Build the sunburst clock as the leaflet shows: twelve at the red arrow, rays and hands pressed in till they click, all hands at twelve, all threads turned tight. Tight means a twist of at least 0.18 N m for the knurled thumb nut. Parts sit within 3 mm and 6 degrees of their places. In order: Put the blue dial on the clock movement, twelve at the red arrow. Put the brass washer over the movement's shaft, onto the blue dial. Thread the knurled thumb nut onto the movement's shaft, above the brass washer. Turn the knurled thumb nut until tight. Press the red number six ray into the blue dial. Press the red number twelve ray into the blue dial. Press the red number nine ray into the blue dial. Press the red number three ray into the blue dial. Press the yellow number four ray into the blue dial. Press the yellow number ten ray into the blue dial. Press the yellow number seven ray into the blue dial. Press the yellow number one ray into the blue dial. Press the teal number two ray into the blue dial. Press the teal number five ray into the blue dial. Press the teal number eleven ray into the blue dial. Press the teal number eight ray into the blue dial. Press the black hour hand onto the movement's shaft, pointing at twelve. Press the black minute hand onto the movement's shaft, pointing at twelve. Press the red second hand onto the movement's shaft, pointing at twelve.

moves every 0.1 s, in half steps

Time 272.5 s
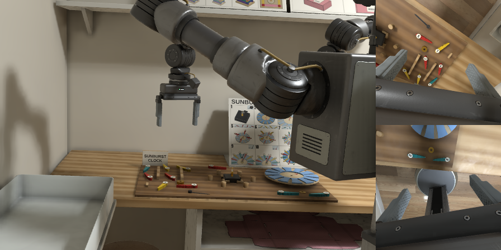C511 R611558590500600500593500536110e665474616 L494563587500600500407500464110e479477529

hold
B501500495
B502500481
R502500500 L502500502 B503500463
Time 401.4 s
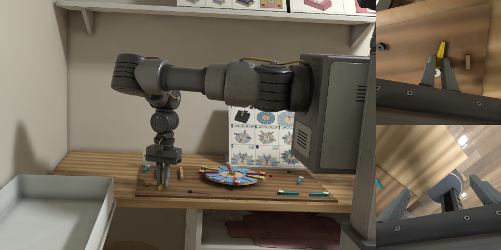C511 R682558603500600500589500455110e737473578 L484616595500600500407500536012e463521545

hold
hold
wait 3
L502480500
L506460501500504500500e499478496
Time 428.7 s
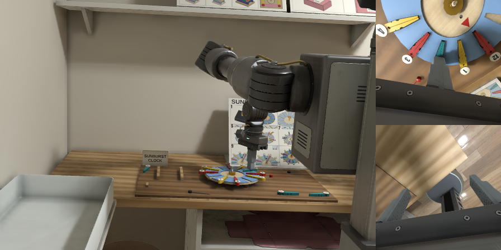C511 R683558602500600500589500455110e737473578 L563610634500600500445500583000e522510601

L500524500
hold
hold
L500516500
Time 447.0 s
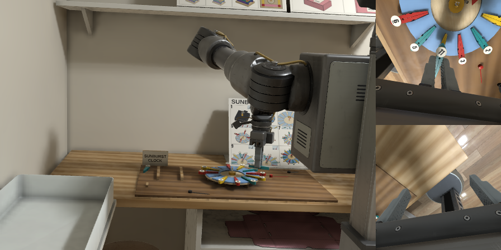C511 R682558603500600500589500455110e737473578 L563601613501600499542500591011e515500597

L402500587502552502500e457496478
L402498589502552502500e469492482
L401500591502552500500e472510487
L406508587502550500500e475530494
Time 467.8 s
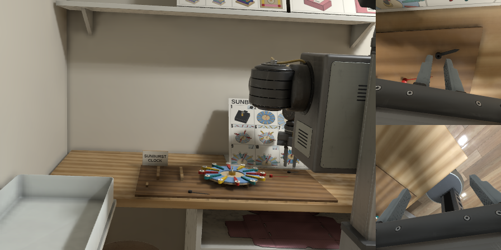C511 R683559603500600500589500455110e737473578 L604612655499600499597500477022e575524604

L498500502
hold
hold
hold
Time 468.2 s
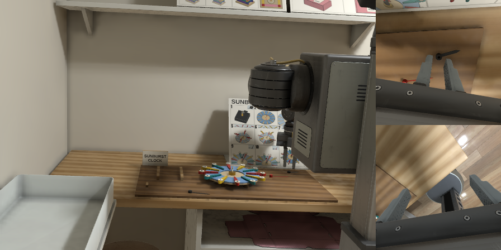C511 R683559603500600500589500455110e737473578 L604612655500600500597500477022e573524604

hold
L500510500
L500520500500498500500
L502526498
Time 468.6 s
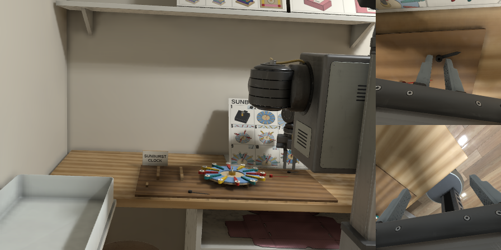C511 R682558603500600500589500455110e737473578 L604614655500600500597500477022e574525604

L502522500
L500514500
hold
hold
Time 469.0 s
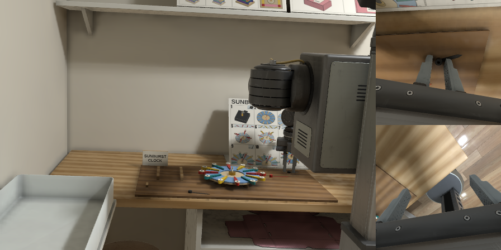C511 R682558603500600500589500455110e737473578 L604617655500600500597500477022e575527603

L500500500
L500500500500498500485
hold
hold
hold
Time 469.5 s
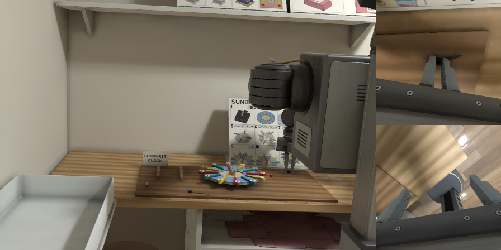C511 R683558603500600500589500455110e737473578 L604617655500600500598500478011e575528603

hold
L500500500500500500495
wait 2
L500478500
L496454497500498500500
L476426488500486500500
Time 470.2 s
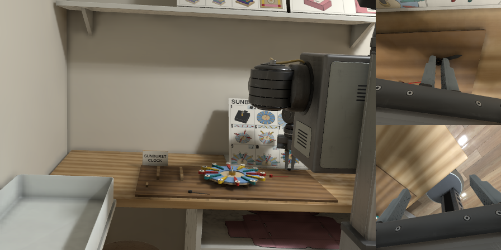C511 R683559603500600500589500455110e737473578 L604613655500600501598500479011e574524604

L452418473498472500500e406424514
L418438457498450500500e370428510
L393474439498432500500e348452500
L378496432498424500500e341478491
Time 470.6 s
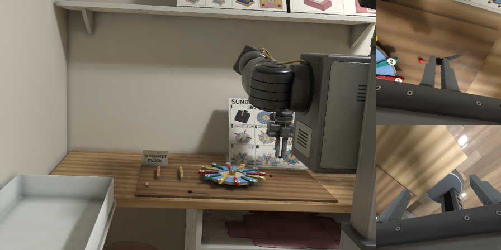C511 R683559602500600500589500455110e737473578 L590601647500600501599500511011e549511606

L378500432498422500500e353482479
L378500432498422500500e359488468
L380502431498422500500e369488459
L380500431498422500500e380488453
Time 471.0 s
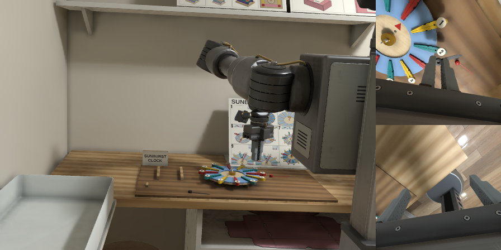C511 R683559603500600500589500455110e737473578 L565601634500600501579500561011e519508600

L386502434498424500500e389494448
L412506448498442500500
L443506468498464500500
L472506485498482502500
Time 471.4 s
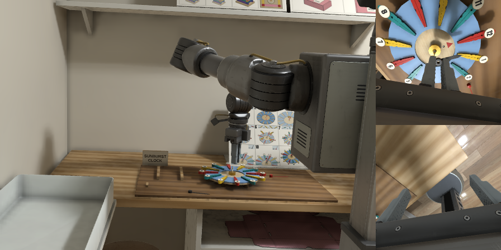C511 R682558602500600500589500455110e737473578 L546602623501600500548500588011e501508591

L493502495
hold
hold
hold
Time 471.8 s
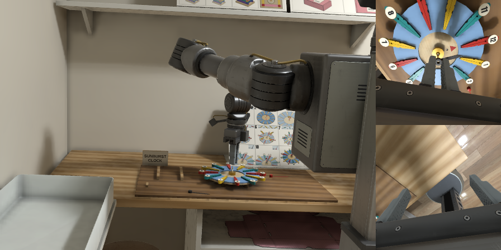C511 R683559603500600500589500455110e737473578 L546602622500600499545501589011e500508590

L496500499
L496502499502500500500
L498510500
L500516500
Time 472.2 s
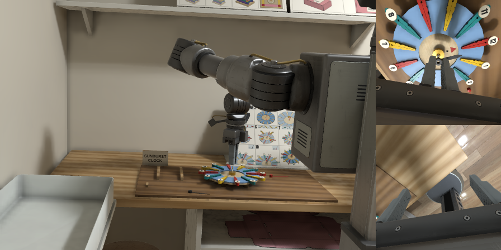C511 R682558603500600500589500455110e737473579 L545603622500600500545500589011e500509590

L500520500
L500518500
L500514500
L500510500
